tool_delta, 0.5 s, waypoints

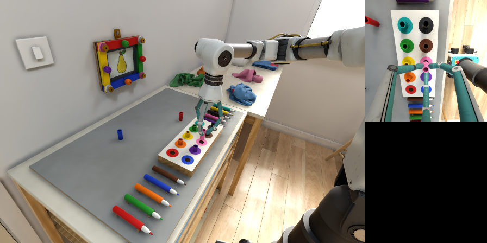R 121 432 588, 0 100 0, 51 0 -86, 13, tips 0 -14 199, 11 7 199, -11 6 198. Base. Camera 529, 5 56 83, 100 -9 0

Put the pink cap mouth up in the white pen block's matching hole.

R498501536501501500487t500511496i485490494m515491493 B500500500
